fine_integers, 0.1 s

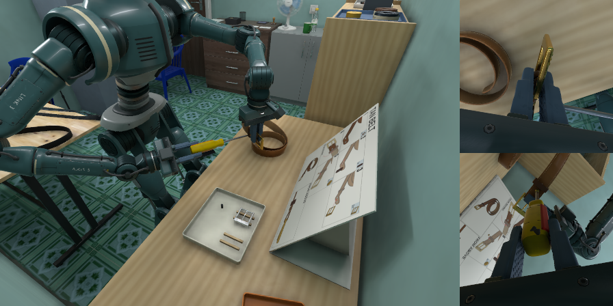R 331 -167 120, 67 74 -1, -59 55 59, 28. L 487 -34 119, 0 2 -100, -68 -74 -1, 8. Base. Camera 650 -655 568, -30 72 -63, 92 38 -1
33091,-16670,12006,-1684,16958,11242,2762,48707,-3357,11947,-29107,11362,140,832,0,0,0

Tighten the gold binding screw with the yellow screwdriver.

33119,-16703,12142,-5180,15461,7845,5,48692,-3354,12002,-29096,11353,150,24,0,4,0
